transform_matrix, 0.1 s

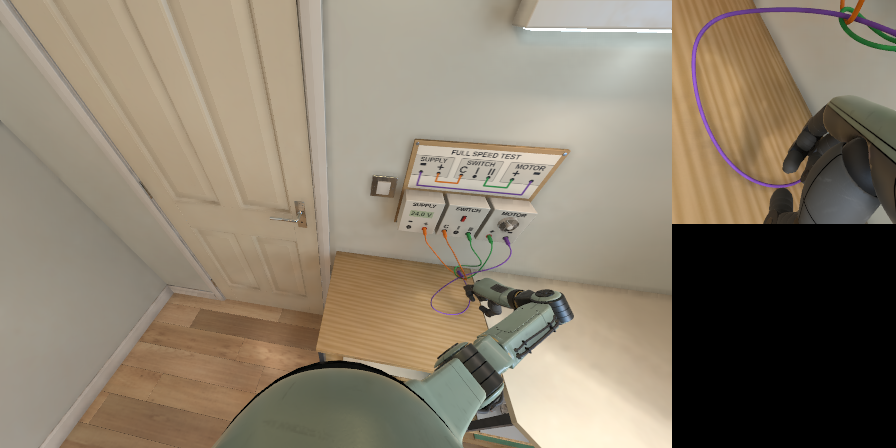R 506 -518 51, 6 -12 -99, 89 45 0, 9, tips 22 37 129, 24 77 131, 8 52 90, -14 48 80. Base. Camera 112 1 854, 71 1 -70, 2 -100 0
matrix: -0.445 0.894 0.060 0.506 0.886 0.449 -0.119 -0.518 -0.133 0.000 -0.991 0.051; gripper: 0.009; thumb: 0.022 0.037 0.129; index: 0.024 0.077 0.131; middle: 0.008 0.052 0.090; ring: -0.014 0.048 0.080
base: 0.000 0.000 0.000

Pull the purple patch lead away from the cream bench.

matrix: -0.442 0.895 0.061 0.513 0.886 0.447 -0.124 -0.519 -0.138 0.000 -0.990 0.051; thumb: 0.022 0.036 0.129; ring: -0.014 0.048 0.079
